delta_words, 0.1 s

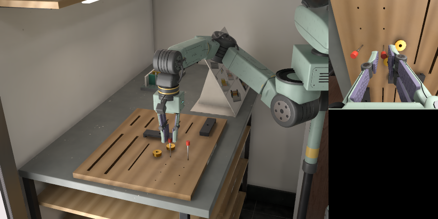R 0 592 1081, 0 100 0, -94 0 34, 19. Base. Camera 690, -1 42 91, 100 3 0

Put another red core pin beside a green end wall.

R down 3 tipaway 0
